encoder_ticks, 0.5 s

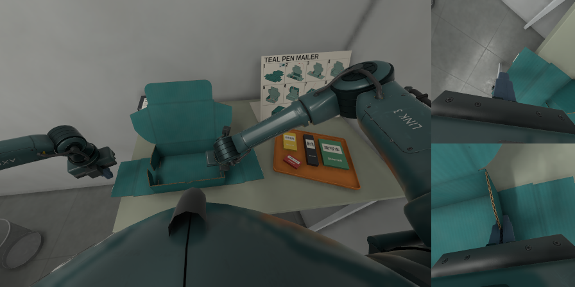R joints 88 19 -126 104 -133 59 -74, 457 -70 18, 43 0 -90, 1 -100 0, 3. L joints 82 63 -109 105 -107 63 -112, 434 332 41, 11 4 -99, 37 -93 0, 0. Torso joints 446. Base. Head -7 50. Camera 104 -9 550, 64 -8 -76, -12 -99 0
3047,2268,620,3234,539,2717,1201,3,2985,2769,803,3237,825,2765,779,0,446,0,0,2048,1970,2615

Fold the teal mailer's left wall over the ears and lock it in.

3031,2263,613,3222,526,2714,1211,3,2974,2780,801,3230,812,2749,783,0,445,0,0,2048,1970,2614
